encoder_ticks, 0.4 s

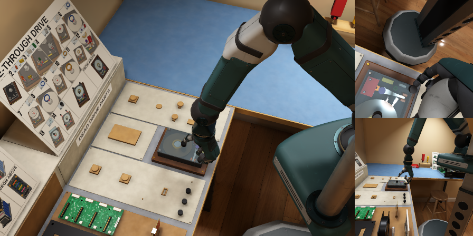R joints -57 42 121 18 -157, 314 335 86, 50 33 -80, -67 -44 -60, 50, tips 15 3 124, 16 92 125, 6 44 74. Torso joints 740. Base. Camera -340 606 1145, 59 -19 -79, -31 -95 0
1405,2524,3424,2248,265,50,15,3,124,16,92,125,6,44,74,740,0,0,2048

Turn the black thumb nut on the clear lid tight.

1411,2539,3382,2270,869,48,15,3,124,15,89,125,6,44,74,740,0,0,2048
